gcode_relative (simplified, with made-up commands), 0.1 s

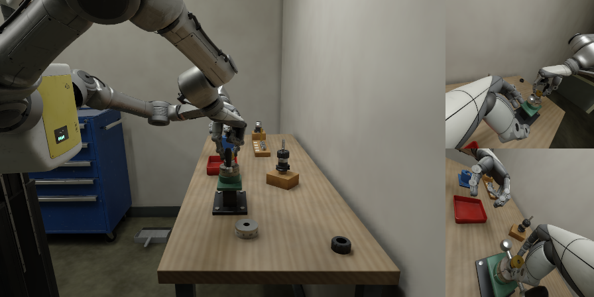R 604 -78 162, 0 0 -100, 85 53 0, 15, tips 15 29 134, 16 72 135, 7 48 68, -11 46 60. L 592 106 191, -46 -67 -57, -82 57 0, 45, tips 14 -20 134, 25 -81 135, 6 -81 135, -11 -43 71. Camera 523 -889 413, 7 96 -28, 100 -9 -3

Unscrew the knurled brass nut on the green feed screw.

T1 G91 G1 X0.5 Y0.5 Z0.2 A0.2 B-0.4 C-10.6 S15.8
T1 M100 (thumb) -0.4 -2.4 0.4
T2 G91 G1 X-0.2 Y0.2 Z0.0 A0.0 B0.0 C0.0 S44.6
